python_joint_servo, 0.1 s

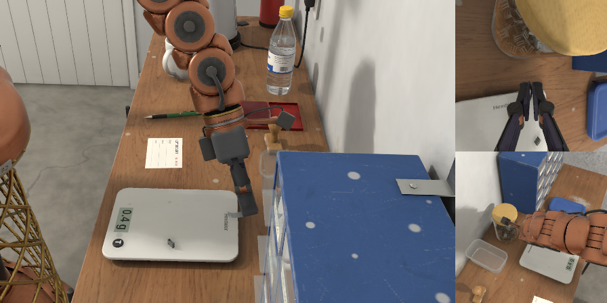R joints -22 14 -22 21 8 11 3, 590 344 81, 49 -7 -87, 64 -65 41, 3. Torso joints 578. Camera 975 -112 628, -56 58 -59, 70 71 3
arm.servo_j([-0.390, 0.239, -0.377, 0.369, 0.136, 0.188, 0.054])
arm.gripper.move(0.003)
torso.move(0.578)

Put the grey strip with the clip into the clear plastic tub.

arm.servo_j([-0.418, 0.217, -0.452, 0.409, 0.134, 0.134, 0.077])
arm.gripper.move(0.000)
